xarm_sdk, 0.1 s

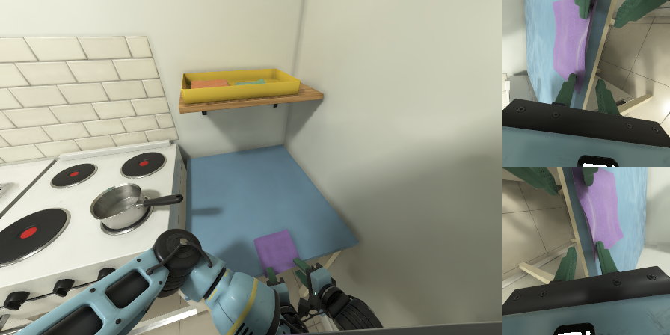R 351 -171 795, 76 32 -57, 56 14 82, 35. L 327 -76 796, 81 8 -57, -56 -13 -82, 36. Base. Head -3 40. Camera 148 -4 1408, 76 -4 -64, -5 -100 0
right.set_servo_cartesian([351.1, -170.5, 795.1, 124.9, -3.9, 110.1])
right.set_gripper_position(269)
left.set_servo_cartesian([326.9, -75.6, 795.6, -125.1, -3.5, -81.8])
left.set_gripper_position(276)
base.move(0.0, 0.0, 0.0)
head.move(-2.8, 40.1)

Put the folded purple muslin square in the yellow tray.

right.set_servo_cartesian([348.1, -171.4, 794.2, 125.4, -4.2, 110.1])
right.set_gripper_position(246)
left.set_servo_cartesian([325.9, -75.5, 794.7, -125.7, -3.4, -81.7])
left.set_gripper_position(245)
base.move(-0.1, 0.0, 0.0)
